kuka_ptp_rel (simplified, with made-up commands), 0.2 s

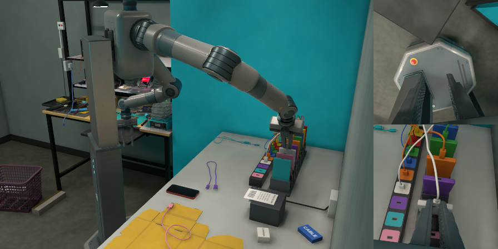R joints 65 79 -98 85 122 -33 -58, 570 -562 999, 42 36 -83, 64 -77 0, 12. L joints 40 -11 143 112 152 81 124, 85 328 736, -4 -23 -97, 99 -16 0, 40. Torso joints 938. Base. Camera -393 -1644 1605, 38 86 -35, 91 -41 0

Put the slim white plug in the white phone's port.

R: GRIP(24.7)
